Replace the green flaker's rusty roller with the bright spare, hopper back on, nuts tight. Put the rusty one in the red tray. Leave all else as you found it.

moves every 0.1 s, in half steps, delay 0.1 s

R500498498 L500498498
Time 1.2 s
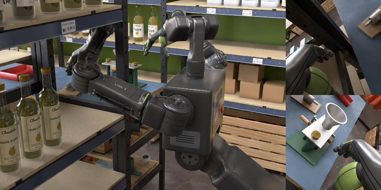C519 R516609727500600500406500535096t515488623i521606624m504606625r487607622l472604602e588616714 L439609642500600500594500465096t515512623i521394624m504394625r487393622l472396602e453590562

hold
Li501500500r500511501l500502501
Li502500500m501500500r500542494l502524507
Li502500500m502500500r502564467l506554496
Lr503551448l507561468
Lr502524456l504538454
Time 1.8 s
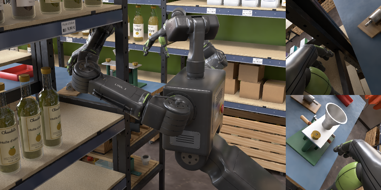C519 R516609727500600500406500535096t515488623i521606624m504606625r487607622l472604602e588616714 L439609642500600500594500465096t515512623i523394624m505394625r488449603l476437606e453590562

Lr501504479l502512463
Ll500500483
Lr500499495l501500494
hold
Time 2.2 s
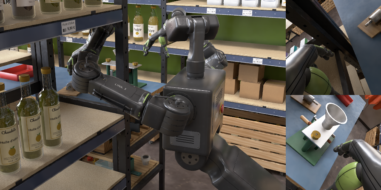C519 R516609727500600500406500535096t515488623i521606624m504606625r487607622l472604602e588616714 L439609642500600500594500465096t515512623i523394624m506394625r490461571l479461562e453590562

Ri501500500r500489501l500498501 Lr500500498
Ri502500500m501500500r500458494l502476507 Lr500500499
Rm502500500r502437467l506446496
Rm502500500r503449447l507439468
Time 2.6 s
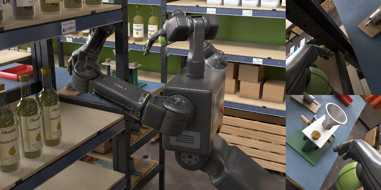C519 R516609727500600500406500535096t515488623i522605624m504606625r487578620l473590608e588616714 L439609642500600500594500465096t515512623i523394624m506394625r490460567l479461559e453590562

Ri501500500r502476456l505461455
Rr501496479l501489465
Rl500501483
Rt500501500i500499500m500499500r500501495 Lt500499500i501501500m500501500
